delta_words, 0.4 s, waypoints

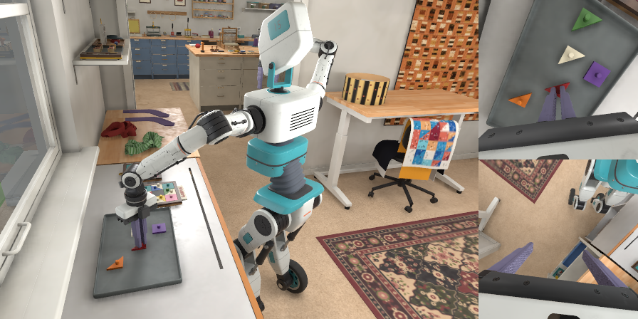R 181 406 1807, 0 100 0, -70 0 -72, 128. L -304 758 870, 0 100 0, 60 0 80, 11. Base. Camera 786, 2 44 90, 100 -5 0

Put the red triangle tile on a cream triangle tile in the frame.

R right 0 L left 2 up 23 away 4 close 11 B500500500
